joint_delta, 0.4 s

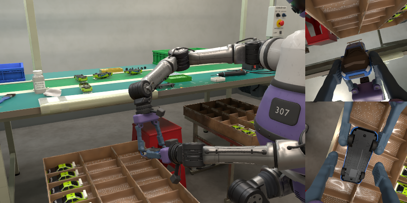R joints 84 41 -100 75 -72 66 -67, 570 -231 646, -4 34 -94, 100 9 -1, 72. L joints 54 -2 -69 49 117 -38 -78, 566 -183 636, 9 -93 -35, 100 9 0, 52. Torso joints 20. Camera 963 601 1074, -42 -87 -27, -90 44 -2

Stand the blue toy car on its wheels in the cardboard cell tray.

R516542518484519544444503 L506502488500518503564486 T499
